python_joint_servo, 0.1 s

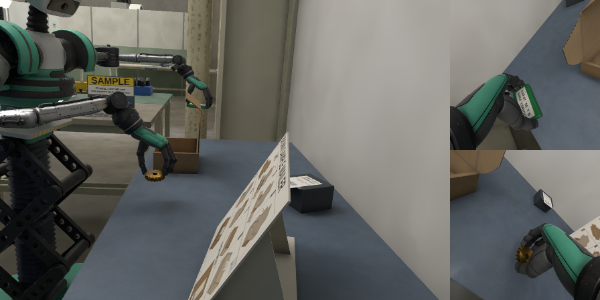R joints 36 61 -42 121 42 -64 36, 485 -203 894, 4 -1 -100, 97 26 3, 42, tips 14 15 124, 21 68 125, 4 75 125, -13 71 122, -28 67 109. L joints 27 89 -21 93 94 -54 -9, 498 497 990, -1 1 -100, -98 18 1, 80, tips 15 0 124, 21 -95 125, 4 -95 125, -12 -95 122, -28 -91 109. Torso joints 269. Base. Camera 744 -1195 1232, -6 96 -26, 100 8 6
right.servo_j([0.627, 1.059, -0.728, 2.113, 0.733, -1.120, 0.625])
right.gripper.move(0.042)
right.move_thumb(0.014, 0.015, 0.124)
right.move_index(0.021, 0.068, 0.125)
right.move_middle(0.004, 0.075, 0.125)
right.move_ring(-0.013, 0.071, 0.122)
right.move_little(-0.028, 0.067, 0.109)
left.servo_j([0.471, 1.556, -0.366, 1.616, 1.639, -0.944, -0.159])
left.gripper.move(0.080)
left.move_thumb(0.015, 0.000, 0.124)
left.move_index(0.021, -0.095, 0.125)
left.move_middle(0.004, -0.095, 0.125)
left.move_ring(-0.012, -0.095, 0.122)
left.move_little(-0.028, -0.091, 0.109)
torso.move(0.269)
base.move(0.000, 0.000, 0.000)

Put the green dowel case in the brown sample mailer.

right.servo_j([0.627, 1.059, -0.727, 2.111, 0.735, -1.119, 0.623])
right.gripper.move(0.027)
right.move_thumb(0.014, 0.037, 0.120)
right.move_index(0.021, 0.063, 0.124)
right.move_middle(0.005, 0.064, 0.122)
right.move_ring(-0.013, 0.066, 0.120)
left.servo_j([0.474, 1.549, -0.363, 1.616, 1.629, -0.951, -0.155])
left.gripper.move(0.065)
left.move_thumb(0.015, -0.023, 0.124)
left.move_index(0.021, -0.083, 0.126)
left.move_middle(0.004, -0.088, 0.125)
left.move_ring(-0.013, -0.092, 0.122)
base.move(-0.024, 0.026, 0.053)
